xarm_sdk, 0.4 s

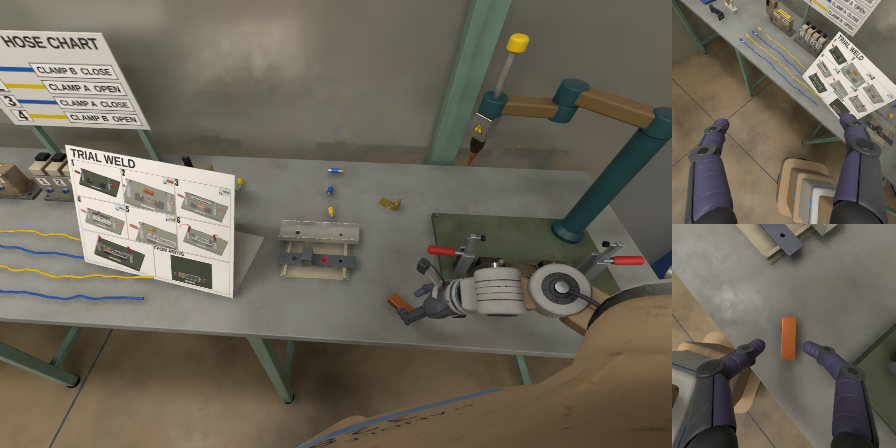R 281 -327 921, 48 14 -87, 28 -96 0, 43, tips 0 -30 146, 0 29 147. L 325 445 1351, 68 1 -73, 20 -96 17, 126, tips 0 75 146, 0 -74 147. Base. Head -28 50. Camera 79 -36 1558, 57 -30 -77, -47 -88 0
right.set_servo_cartesian([281.4, -327.4, 921.1, 179.9, -30.0, 16.2])
right.set_gripper_position(292)
right.move_thumb(0.0, -30.4, 146.0)
right.move_index(0.0, 29.4, 146.5)
left.set_servo_cartesian([324.9, 444.7, 1351.4, 166.6, -41.1, 20.4])
left.set_gripper_position(850)
left.move_thumb(0.0, 74.6, 146.0)
left.move_index(0.0, -74.1, 146.5)
base.move(0.0, 0.0, 0.0)
head.move(-28.0, 49.9)

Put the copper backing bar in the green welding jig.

right.set_servo_cartesian([288.4, -333.3, 896.2, 179.9, -30.0, 16.2])
right.set_gripper_position(294)
right.move_thumb(0.0, -30.8, 145.7)
right.move_index(0.0, 29.8, 146.6)
left.set_servo_cartesian([324.9, 444.9, 1351.4, 166.6, -41.1, 20.4])
base.move(0.1, 0.1, 0.0)
head.move(-27.9, 49.9)
